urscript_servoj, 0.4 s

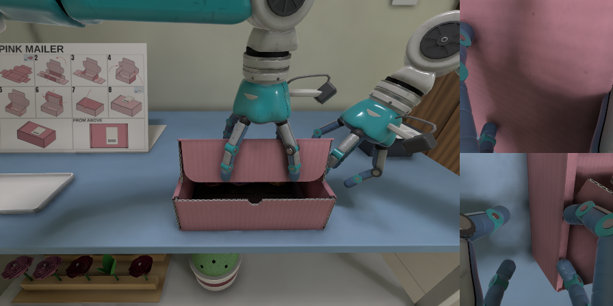R joints 41 45 -40 98 78 -81 2, 456 -187 78, 0 42 -91, 72 63 30, 65, tips 0 -40 123, 40 0 123, 0 39 123, -40 0 123. L joints 80 11 -72 76 -107 88 -56, 443 -46 113, 8 0 -100, -71 -71 -6, 126, tips 0 71 123, 73 0 123, 0 -72 123, -73 0 122. Torso joints 454. Base. Head 0 32. Camera 164 0 289, 85 0 -53, 0 -100 0
servoj([0.7176, 0.7901, -0.6897, 1.7126, 1.3543, -1.4130, 0.0265]) # right
rq_move(123) # right
set_thumb([0.000, -0.040, 0.123]) # right
set_index([0.040, 0.000, 0.123]) # right
set_middle([0.000, 0.039, 0.123]) # right
set_ring([-0.040, 0.000, 0.123]) # right
servoj([1.3936, 0.1861, -1.2557, 1.3253, -1.8698, 1.5356, -0.9724]) # left
rq_move(0) # left
set_thumb([0.000, 0.071, 0.123]) # left
set_index([0.073, 0.000, 0.123]) # left
set_middle([0.000, -0.072, 0.123]) # left
set_ring([-0.073, 0.000, 0.122]) # left
set_torso([0.454])
set_base([0.000, 0.000, 0.0000])
set_head([-0.0009, 0.5571])

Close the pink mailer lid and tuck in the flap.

servoj([0.7243, 0.7884, -0.7035, 1.7143, 1.3421, -1.4275, 0.0383]) # right
rq_move(114) # right
set_thumb([0.000, -0.040, 0.124]) # right
set_index([0.037, 0.000, 0.124]) # right
set_middle([0.000, 0.044, 0.124]) # right
set_ring([-0.039, 0.000, 0.123]) # right
servoj([1.3693, 0.1780, -1.2695, 1.3421, -1.8577, 1.5414, -0.9517]) # left
rq_move(20) # left
set_thumb([0.000, 0.068, 0.124]) # left
set_index([0.069, 0.000, 0.123]) # left
set_middle([0.000, -0.071, 0.123]) # left
set_ring([-0.067, 0.000, 0.124]) # left
set_base([0.000, 0.000, 0.0006])
